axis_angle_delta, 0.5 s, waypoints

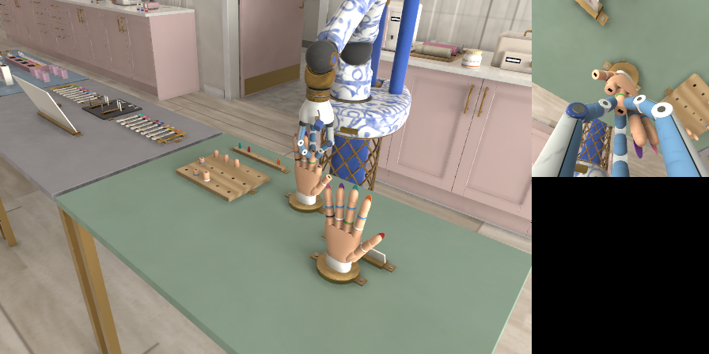R 542 -6 170, -3 -1 -100, -21 -98 2, 13, tips 0 -14 146, 12 7 146, -13 8 146. Base. Camera 1477 210 622, -82 -31 -49, -36 93 2

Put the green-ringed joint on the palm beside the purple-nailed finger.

position: 0.0 0.0 0.0; gripper: 2.0; thumb: 0.0 -0.4 0.1; index: 0.4 0.2 0.1; middle: -0.4 0.2 0.1
base: 0.0 0.0 0.0
